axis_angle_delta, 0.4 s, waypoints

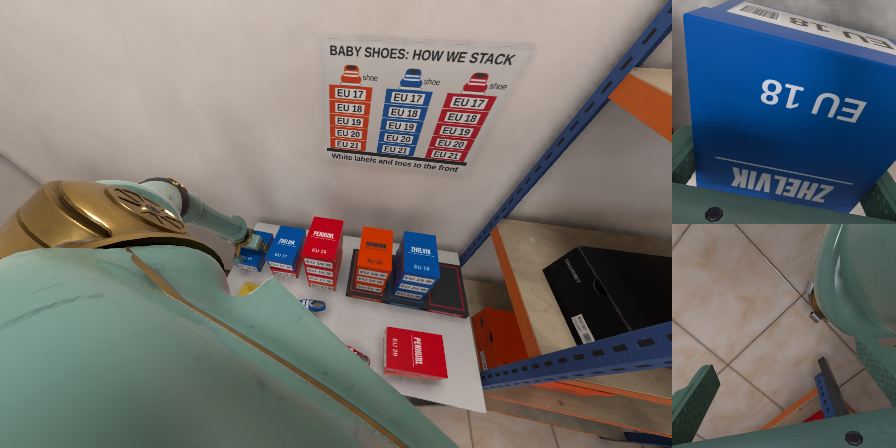R 26 -310 561, 0 1 -100, 1 100 1, 110. L 251 618 744, 22 11 -97, -47 88 -1, 98. Base. Head 41 50. Camera 86 50 1506, 48 42 -77, 65 -76 0

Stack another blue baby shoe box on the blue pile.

right position: 0.0 0.0 0.0
left position: 0.1 0.0 1.2; rotation: 0.24 -0.70 0.67 0.1; gripper: 9.4
